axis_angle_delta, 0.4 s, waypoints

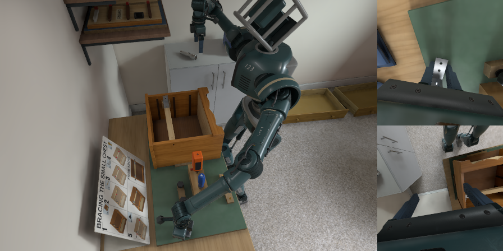R 275 -274 1217, -1 0 -100, 0 100 0, 110. L 504 534 810, 0 0 -100, -41 -91 0, 28. Base. Camera 533 853 1850, -12 -66 -75, -98 18 0

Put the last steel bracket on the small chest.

right position: 0.0 0.0 0.0
left position: -0.4 -10.6 10.8; rotation: 0.01 -0.07 -1.00 3.4; gripper: 2.6
base: 0.0 0.0 0.0
